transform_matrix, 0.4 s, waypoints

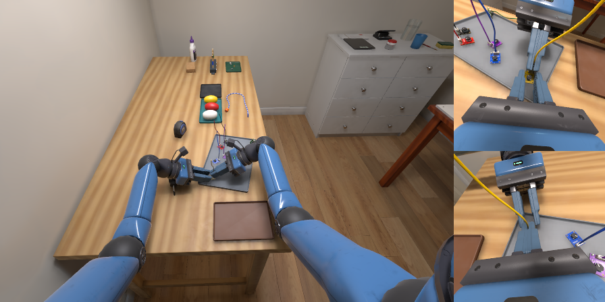R 643 -64 33, 1 85 -53, 100 0 2, 1. L 645 -34 23, 3 -86 -50, -100 -4 0, 21. Camera 107 -14 708, 69 -13 -71, -18 -98 0
right matrix: -0.013 1.000 0.008 0.643 0.527 0.000 0.850 -0.064 0.850 0.015 -0.526 0.033; gripper: 0.001
left matrix: 0.018 -0.999 0.030 0.645 -0.502 -0.035 -0.864 -0.034 0.865 0.000 -0.502 0.023; gripper: 0.021

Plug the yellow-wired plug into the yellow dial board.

right matrix: -0.004 1.000 0.004 0.642 0.540 -0.001 0.841 -0.064 0.841 0.005 -0.540 0.031; gripper: 0.000
left matrix: 0.017 -1.000 0.025 0.646 -0.500 -0.030 -0.866 -0.034 0.866 0.002 -0.500 0.023; gripper: 0.000
